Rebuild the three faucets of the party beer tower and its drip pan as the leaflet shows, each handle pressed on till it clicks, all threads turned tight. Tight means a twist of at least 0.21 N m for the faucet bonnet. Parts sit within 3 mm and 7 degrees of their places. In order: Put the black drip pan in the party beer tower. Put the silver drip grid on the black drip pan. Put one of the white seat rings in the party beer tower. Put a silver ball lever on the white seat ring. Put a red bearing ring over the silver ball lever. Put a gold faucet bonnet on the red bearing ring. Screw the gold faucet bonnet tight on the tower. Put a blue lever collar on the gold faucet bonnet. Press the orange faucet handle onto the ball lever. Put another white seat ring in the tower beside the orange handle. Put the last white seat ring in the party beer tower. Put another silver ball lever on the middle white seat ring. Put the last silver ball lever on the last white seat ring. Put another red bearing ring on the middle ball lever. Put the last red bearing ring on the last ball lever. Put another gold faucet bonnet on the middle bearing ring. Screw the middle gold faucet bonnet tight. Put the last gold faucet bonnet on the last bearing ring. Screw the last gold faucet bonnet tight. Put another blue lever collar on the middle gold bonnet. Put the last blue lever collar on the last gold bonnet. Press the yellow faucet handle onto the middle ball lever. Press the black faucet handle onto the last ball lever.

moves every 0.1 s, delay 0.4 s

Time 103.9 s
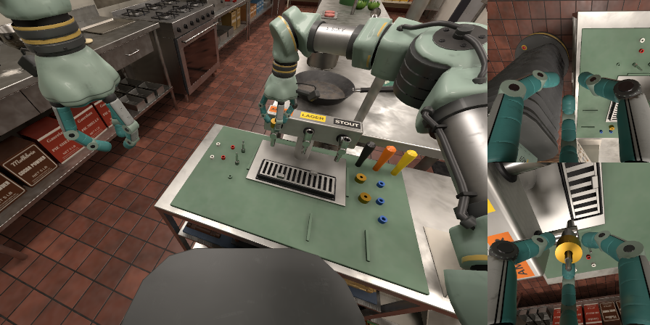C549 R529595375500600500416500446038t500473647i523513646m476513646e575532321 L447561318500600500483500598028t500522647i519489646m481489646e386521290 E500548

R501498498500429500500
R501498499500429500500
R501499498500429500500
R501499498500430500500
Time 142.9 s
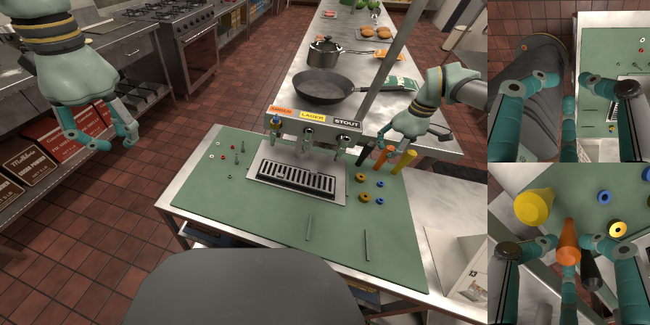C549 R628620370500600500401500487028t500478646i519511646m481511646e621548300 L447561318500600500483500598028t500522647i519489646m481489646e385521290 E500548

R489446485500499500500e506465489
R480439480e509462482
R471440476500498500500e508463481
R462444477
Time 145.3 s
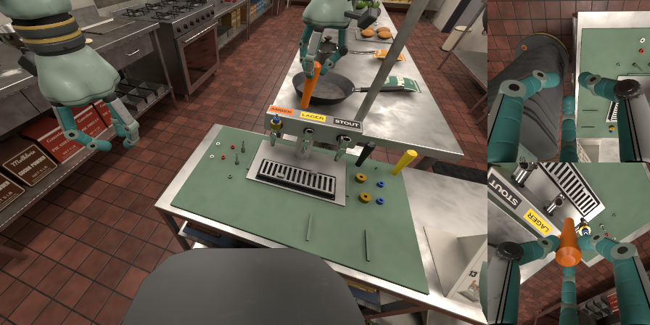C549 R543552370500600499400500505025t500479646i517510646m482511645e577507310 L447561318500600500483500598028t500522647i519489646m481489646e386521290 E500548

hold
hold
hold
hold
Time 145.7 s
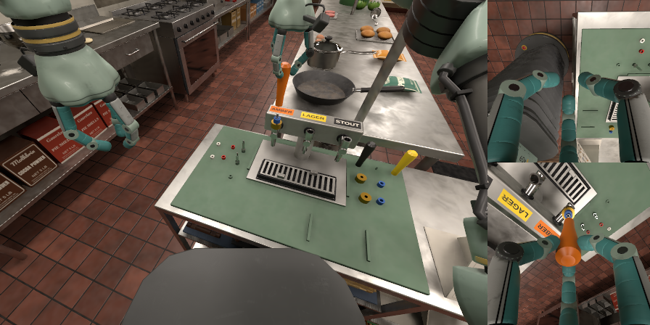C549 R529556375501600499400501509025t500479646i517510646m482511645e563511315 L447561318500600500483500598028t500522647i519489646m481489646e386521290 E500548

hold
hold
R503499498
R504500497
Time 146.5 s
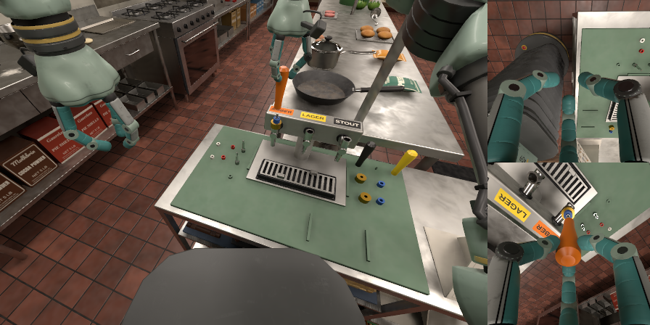C549 R529557376500600500400500509025t500479646i517510646m482511645e563512315 L447561318500600500483500598028t500522647i519489646m481489646e386521290 E500548

R502500498
R502503498
R502505498
R502506497
R502506498
R502506497
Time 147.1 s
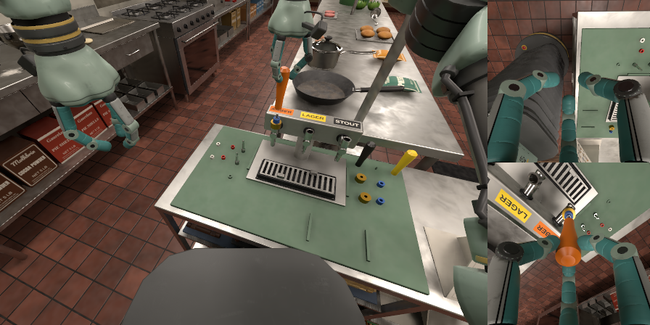C549 R529558375500600500400500509025t500479646i517510646m482511645e564512315 L447561318500600500483500598028t500522647i519489646m481489646e386521290 E500548

R501506498
R501506498
R501506498
R501506498
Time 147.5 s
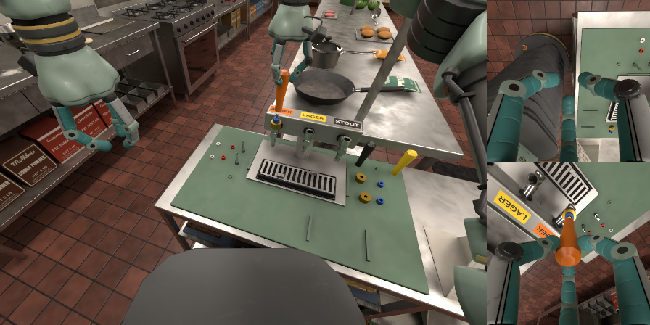C549 R530560375500600500400500509025t500479646i517510646m482511645e566513315 L447561318500600500483500598028t500522647i519489646m481489646e386521290 E500548

R501505498
R502505498
R502506498
R502506498
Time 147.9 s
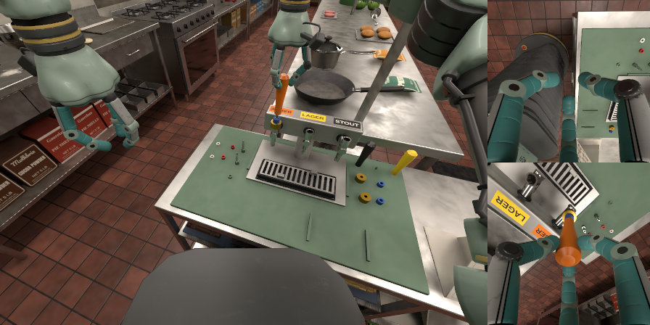C549 R529562375500600500400500508025t500479646i517510646m482511645e567514316 L447561318500600500483500598028t500522647i519489646m481489646e386521290 E500548

R501506498
R501506498
R501506498
R501508498
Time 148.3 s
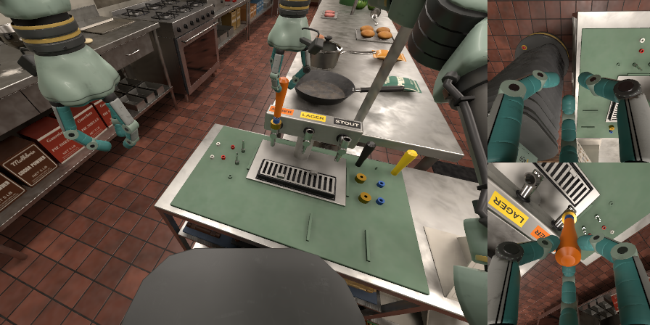C549 R530565375500600500400500509025t500479646i517510646m482511645e568515316 L447561318500600500483500598028t500522647i519489646m481489646e386521290 E500548

R501510499
R501512499
R502513499
R502512499t500522488i472484481m528484482
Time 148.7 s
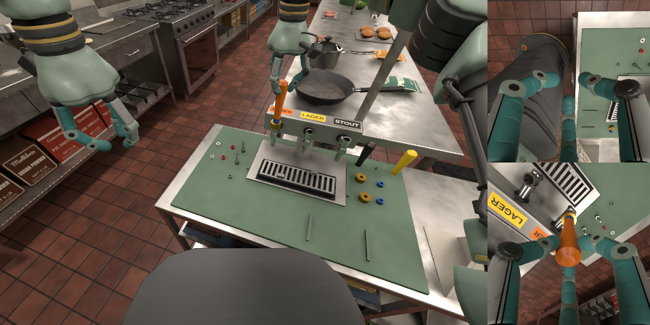C549 R529566375500600500400500509025t500479646i517510646m482511645e569516317 L447561318500600500483500598028t500522647i519489646m481489646e386521290 E500548

R502499499499500500500
hold
hold
hold
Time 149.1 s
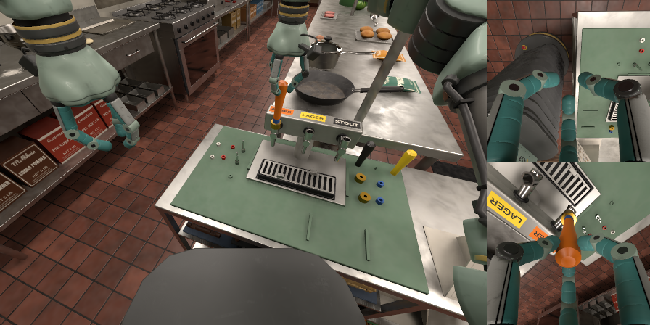C549 R529567376500600501400500509025t500480645i517510645m482511645e569516317 L447561318500600500483500598028t500522647i519489646m481489646e386521291 E500548

R502500498
hold
hold
R502499498
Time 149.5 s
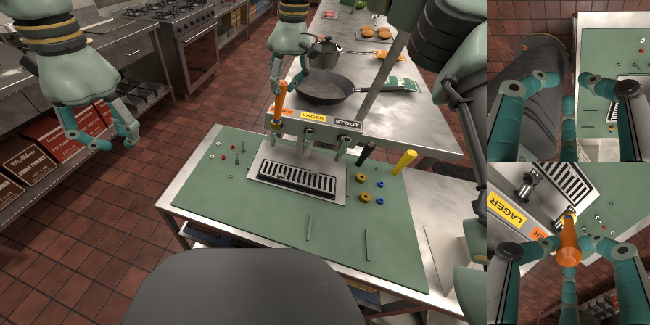C549 R529566375500600500400500509025t500480645i517511645m482511645e569516317 L447561318500600500483500598028t500522647i519489646m481489646e386521290 E500548

R502497498
R502496498
hold
R502496498
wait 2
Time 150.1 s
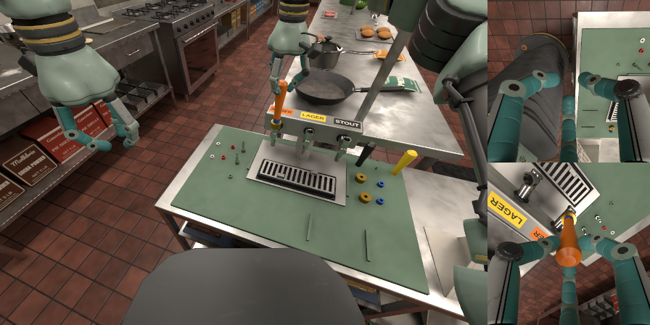C549 R529566375500600500400500509025t500480645i517511646m482511645e569516317 L447561318500600500483500598028t500522647i519489646m481489646e386521290 E500548

R501499498
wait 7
R502497498500499500500t500518491i476486485m523486486
R502496498500498500500t500507497i490494496m509494496
R502496498500497500500t500499500i501500500m499500500
R502496498500497500500t500498500i502501500m499501500
R502497498500497500500t500497500i502501500m498502500
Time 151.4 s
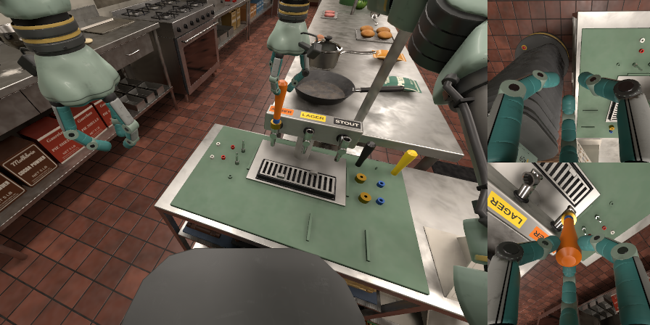C549 R529566375500600500400500509025t500480645i517511646m482511645e569516317 L447561318500600500483500598028t500522647i519489646m481489646e386521290 E500548

R502496498t500496499i502501499m497502499
R501490498t500494500i506503499m494503500
R502479496t500495501i506503500
R506466488t500496501
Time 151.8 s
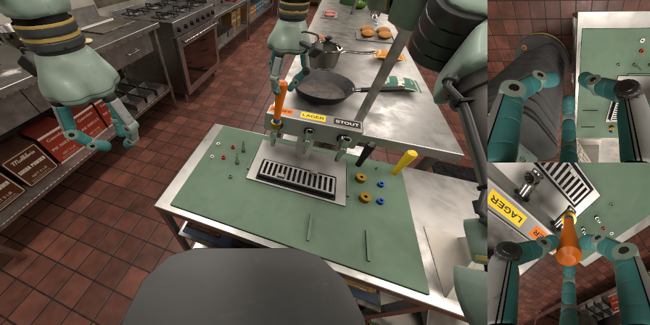C549 R529566375500600500400500506030t500478646i519512647m480512646e569515316 L447561318500600500483500598028t500522647i519489646m481489646e386521290 E500548

R513459477
R521465462500501500500
R528479451
R533493444t500499500
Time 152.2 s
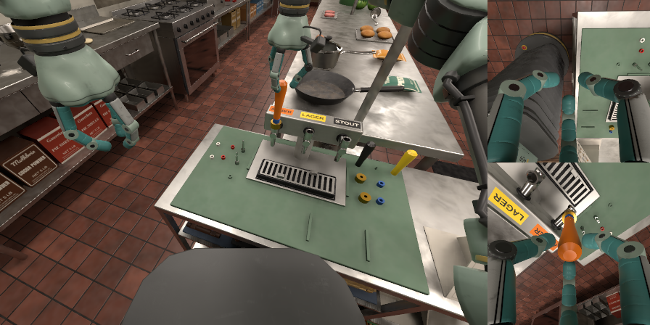C549 R529563375500600500400500504040t500472646i524514646m476515646e567514316 L447561318500600500483500598028t500522647i519489646m481489646e386521290 E500548

R535501441500501500500
R535506439499498500500
R534510438499493500500
R534513438499488500500
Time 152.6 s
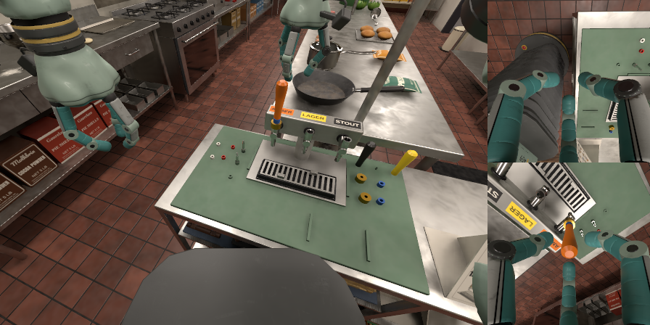C549 R535551365500600500400500505044t500470646i526516646m474515646e577505309 L447561318500600500483500598028t500522647i519489646m481489646e386521290 E500548

R533516439499485500500
R532517443499486500500
R530518447499487500500
R523515458
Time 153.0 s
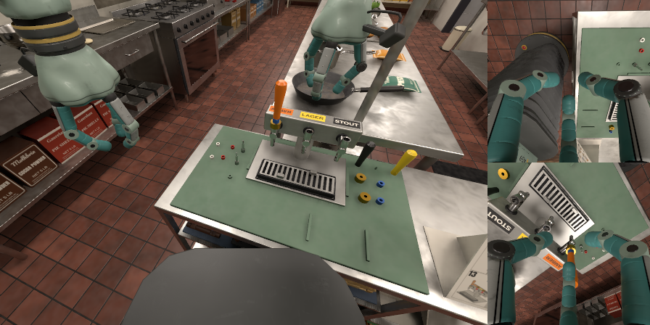C549 R546553345500600501400500503045t500469646i526516646m474515646e599505299 L447561318500600500483500598028t500522647i519489646m481489646e385521290 E500548

R516511470
R508505483499499500500
hold
hold
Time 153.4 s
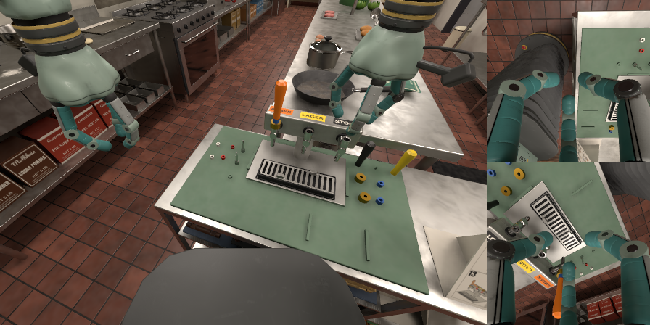C549 R557559326500600501401500486045t500469646i526516646m474515646e617509289 L447561318500600500483500598028t500522647i519489646m481489646e385521290 E500548

hold
hold
hold
hold
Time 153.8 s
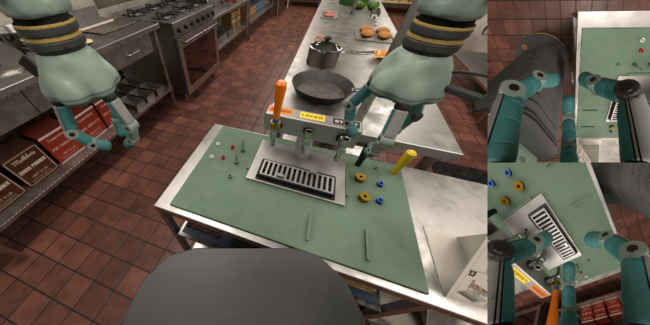C549 R562562319500600500401500483045t500469646i526516646m474515646e622512285 L447561318500600500483500598028t500522647i519489646m481489646e385521291 E500548

hold
R499499499
hold
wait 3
B500500495
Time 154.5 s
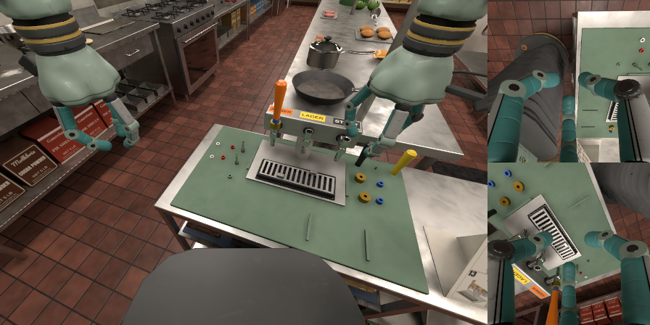C549 R562562318500600500401500483045t500469646i526516646m474515646e622512284 L447561318500600500483500598028t500522647i519489646m481489646e385521290 E500548

B500500485
B500500471
B500500458
B500500447
R501499499 B500500437
